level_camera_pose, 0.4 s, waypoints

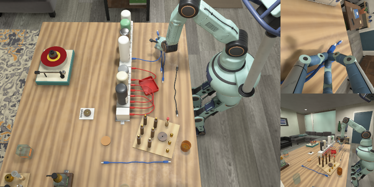R 123 1382 1217, -23 66 71, 72 -37 58, 0, tips 0 -5 144, 4 5 143, -8 7 144. Base. Camera 1469, 0 87 50, 100 0 0
R531846554477566571572463558000t500500500i500500500m500500500 B500500500

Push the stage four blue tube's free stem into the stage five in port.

R519846556444563553536461585000t500511494i495493495m517489486
